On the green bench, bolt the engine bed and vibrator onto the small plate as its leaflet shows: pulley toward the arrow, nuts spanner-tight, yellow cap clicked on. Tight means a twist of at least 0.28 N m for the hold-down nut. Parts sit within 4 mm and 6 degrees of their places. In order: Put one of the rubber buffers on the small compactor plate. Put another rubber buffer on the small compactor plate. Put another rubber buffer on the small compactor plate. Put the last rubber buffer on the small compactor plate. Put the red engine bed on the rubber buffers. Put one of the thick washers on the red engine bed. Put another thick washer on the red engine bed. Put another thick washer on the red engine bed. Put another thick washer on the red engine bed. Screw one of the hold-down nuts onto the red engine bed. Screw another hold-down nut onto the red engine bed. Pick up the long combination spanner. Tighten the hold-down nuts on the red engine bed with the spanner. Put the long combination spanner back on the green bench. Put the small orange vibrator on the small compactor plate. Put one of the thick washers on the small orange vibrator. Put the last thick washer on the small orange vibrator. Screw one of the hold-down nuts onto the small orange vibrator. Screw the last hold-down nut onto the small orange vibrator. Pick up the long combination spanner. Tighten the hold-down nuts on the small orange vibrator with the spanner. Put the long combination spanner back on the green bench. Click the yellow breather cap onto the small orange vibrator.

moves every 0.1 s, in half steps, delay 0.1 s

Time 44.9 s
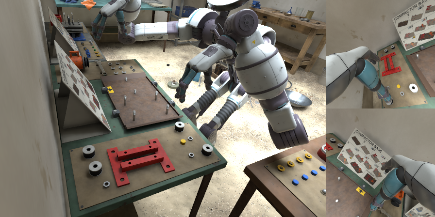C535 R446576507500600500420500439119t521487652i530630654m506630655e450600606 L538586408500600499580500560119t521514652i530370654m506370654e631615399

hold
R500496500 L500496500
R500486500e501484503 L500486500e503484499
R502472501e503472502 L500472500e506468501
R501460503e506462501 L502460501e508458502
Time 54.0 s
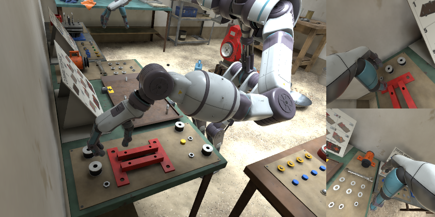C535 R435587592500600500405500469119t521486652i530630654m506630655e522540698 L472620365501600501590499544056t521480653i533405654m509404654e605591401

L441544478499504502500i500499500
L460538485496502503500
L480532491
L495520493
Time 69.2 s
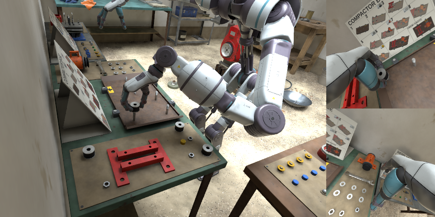C535 R431587585500600500405500469119t521486652i530630654m506630655e519539691 L483628436500600499591500542033t522473653i533418654m509421654e608611406

L500510500
L500510500
L500498500
hold
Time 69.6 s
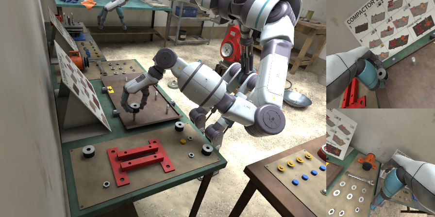C535 R431587585500600500405500469119t521486652i530630654m506630655e519539691 L483629436500600499591501543033t522473653i533418654m509421654e609611407

L500500500
hold
hold
hold
hold
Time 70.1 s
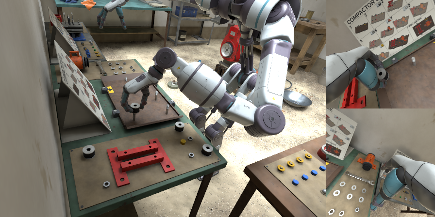C535 R431587585500600500405500469119t521486652i530630654m506630655e519539691 L483629436500600499591500542033t522473653i533418654m509421654e609611407

L498500499
hold
L501502498
L503502499t500486497i499507498m500506498
L503502502
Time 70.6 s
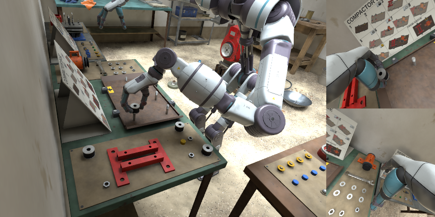C535 R431587585500600500405500469119t521486652i530630654m506630655e519539691 L483629436500600499591500542033t522473653i533418654m509421654e609611407

L501502503
hold
L499504502
hold
